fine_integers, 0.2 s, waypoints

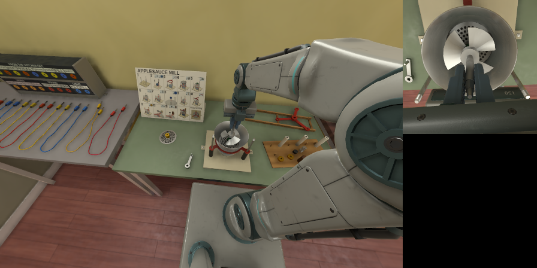R 374 64 211, 0 0 -100, 5 -100 0, 11. Base. Camera -4 159 652, 58 7 -81, 12 -99 0
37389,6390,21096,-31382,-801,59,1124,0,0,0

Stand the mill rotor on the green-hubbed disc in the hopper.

37269,6485,20289,-31381,-527,-77,43,7,0,-4
